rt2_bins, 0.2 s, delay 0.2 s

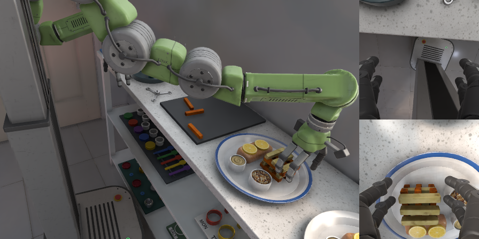R 567 -470 66, 0 0 -100, -99 -14 0, 85, tips 19 -51 147, 18 50 147, -18 51 147, -18 -51 147. L 184 187 70, 0 0 -100, 22 -98 0, 126, tips 18 74 147, 18 -74 147, -18 -74 147, -18 74 147. Base. Camera 30 -806 565, 35 74 -58, 93 -37 9

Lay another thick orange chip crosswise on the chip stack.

0 126 133 139 128 128 128 79 128 128 128 128 128 128 128 128 128 128 128 128 128 128 128 128 128 128 0 128 128 128 128 128 128 128 128 128 128 128 128 128 128 128
